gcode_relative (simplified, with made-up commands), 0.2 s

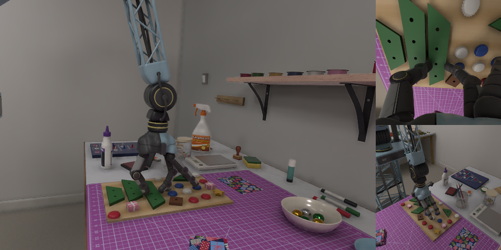R 584 -52 41, -1 0 -100, 100 -7 -1, 27, tips 0 -26 176, 30 125 157, 0 24 178, -30 125 157. Camera 329 -695 344, 48 86 -15, 88 -48 7

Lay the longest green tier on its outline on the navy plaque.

G91 G1 X0.0 Y0.0 Z0.0 A0.0 B0.0 C0.0 S18.1
M100 (thumb) 0.0 4.0 0.0
M100 (middle) 0.0 -3.0 0.0
